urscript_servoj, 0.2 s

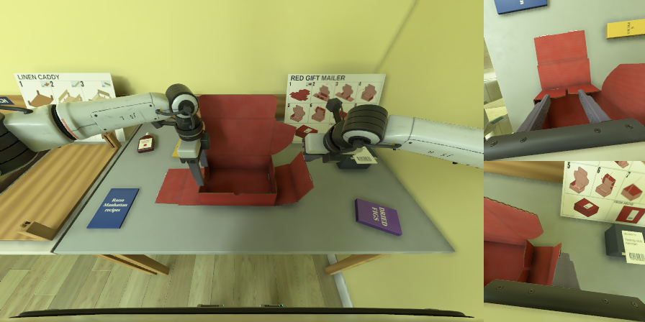R joints 85 55 -91 117 -123 75 -111, 526 -231 125, 50 -2 -87, -3 -100 0, 0. L joints 87 31 -92 91 -93 86 -31, 491 135 89, -1 0 -100, 100 -1 -1, 72. Torso joints 360. Base. Head 0 48. Camera 147 -1 528, 67 0 -74, 0 -100 0
servoj([1.4896, 0.9595, -1.5961, 2.0503, -2.1405, 1.3017, -1.9400]) # right
rq_move(255) # right
servoj([1.5135, 0.5404, -1.6092, 1.5805, -1.6145, 1.5094, -0.5352]) # left
rq_move(112) # left
set_torso([0.360])
set_base([0.000, 0.000, 0.0000])
set_head([-0.0005, 0.8375])

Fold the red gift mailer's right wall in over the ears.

servoj([1.5337, 0.8344, -1.5619, 2.0333, -2.0980, 1.3943, -1.8738]) # right
rq_move(254) # right
servoj([1.5005, 0.5406, -1.6187, 1.5795, -1.6286, 1.4926, -0.5340]) # left
rq_move(116) # left
set_base([0.000, 0.000, -0.0004])
set_head([-0.0020, 0.8373])
